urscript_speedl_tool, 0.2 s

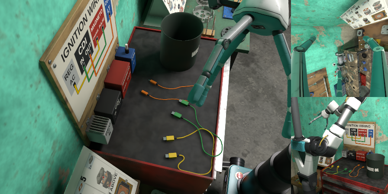R 127 355 210, -35 54 -76, 67 72 20, 175, tips 0 -96 200, 83 48 200, -83 48 200. Camera 857, -1 83 55, 100 1 0

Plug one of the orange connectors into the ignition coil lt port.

speedl(in_tool([0.050, 0.065, -0.027, -0.22, 0.20, -0.32]), a=5)
rq_move(0)
set_thumb([0.000, 0.000, 0.000])
set_index([0.000, 0.000, 0.000])
set_middle([0.000, 0.000, 0.000])
